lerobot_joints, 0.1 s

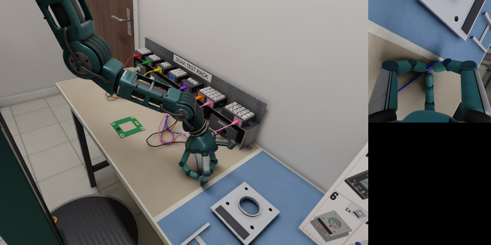R joints 45 10 63 7 -40 122, 332 -333 8, -23 -40 -89, -97 5 23, 17, tips 0 -17 137, 14 8 136, -15 9 136. Torso joints 832. Base. Camera -30 -603 554, 56 57 -60, 76 -64 9
{"j1.pos": 45.1, "j2.pos": 10.0, "j3.pos": 63.4, "j4.pos": 7.3, "j5.pos": -39.5, "j6.pos": 122.4, "grip.pos": 11, "thumb_x.pos": 0.0, "thumb_y.pos": -16.8, "thumb_z.pos": 136.7, "index_x.pos": 14.0, "index_y.pos": 8.1, "index_z.pos": 136.4, "middle_x.pos": -14.9, "middle_y.pos": 8.6, "middle_z.pos": 136.4, "t1.pos": 832.5, "forward.pos": 0.0, "left.pos": 0.0, "turn_left.pos": 0.0}

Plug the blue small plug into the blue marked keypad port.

{"j1.pos": 45.3, "j2.pos": 11.7, "j3.pos": 61.1, "j4.pos": 5.8, "j5.pos": -38.9, "j6.pos": 128.1, "grip.pos": 11, "thumb_x.pos": 0.0, "thumb_y.pos": -16.9, "thumb_z.pos": 136.6, "index_x.pos": 13.7, "index_y.pos": 8.0, "index_z.pos": 136.2, "middle_x.pos": -15.6, "middle_y.pos": 8.9, "middle_z.pos": 136.7, "t1.pos": 832.5, "forward.pos": -0.1, "left.pos": 0.0, "turn_left.pos": 0.0}
